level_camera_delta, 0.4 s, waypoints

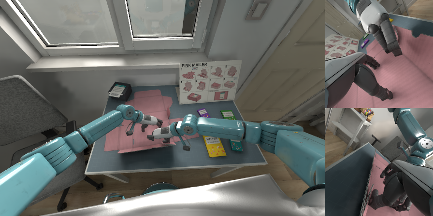R -23 614 242, -18 98 2, -98 -18 8, 27, tips 17 17 106, 16 76 108, 6 44 74. L -63 638 327, 0 100 2, -97 0 -25, 83, tips 15 2 124, 21 -96 126, 4 -96 125. Base. Camera 654, 0 80 60, 100 0 0

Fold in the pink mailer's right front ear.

R541468529500500500501t499500500i500500500m500500500 L498512493497501505499t500500500i501501500m503499503 B500500500
